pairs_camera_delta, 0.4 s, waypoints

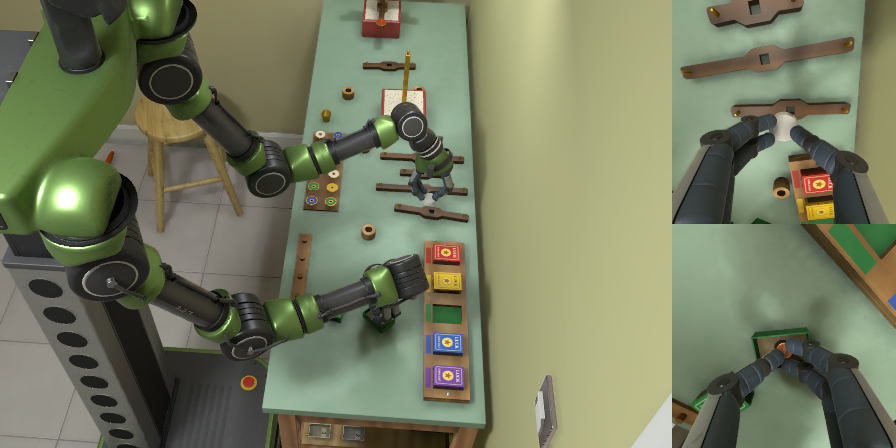R 98 205 1730, 0 63 77, 65 59 -48, 0, tips 0 -8 145, 12 10 147, -12 4 145. L 234 -75 1892, 0 63 77, 95 25 -21, 15, tips 0 15 145, 12 -16 147, -12 -17 147. Base. Camera 2259, 0 -63 -77

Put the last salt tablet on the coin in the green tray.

R: position x=+0 y=-11 z=-14 rotation rx=-0.1 ry=-0.3 rz=-0.3 grip=+8 thumb thumb_x=+0 thumb_y=-4 thumb_z=+1 index index_x=+0 index_y=+3 index_z=+0 middle middle_x=+0 middle_y=+9 middle_z=+1 | L: position x=+0 y=+0 z=+0 grip=-15 thumb thumb_x=+0 thumb_y=-9 thumb_z=-4 index index_x=+0 index_y=+7 index_z=-3 middle middle_x=+0 middle_y=+7 middle_z=-3 | base forward=+0 left=+0 turn_left=+0.0
